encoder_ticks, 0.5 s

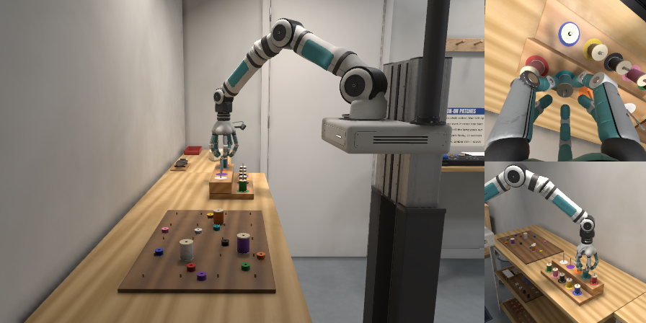R joints 44 52 77 0 51 -108, 523 -445 135, 0 0 -100, 45 90 0, 46, tips 0 -31 147, 29 -9 147, 18 25 147, -18 25 146, -30 -10 146. Torso joints 808. Base. Camera 455 1190 396, -1 -98 -18, -100 1 1
2549,2638,2927,2050,2626,823,46,0,-31,147,29,-9,147,18,25,147,-18,25,146,-30,-10,146,808,0,0,2048

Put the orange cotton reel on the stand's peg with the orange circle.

2477,2496,3096,2050,2599,894,47,0,-31,147,29,-9,147,19,26,147,-18,25,146,-30,-9,147,808,0,0,2048
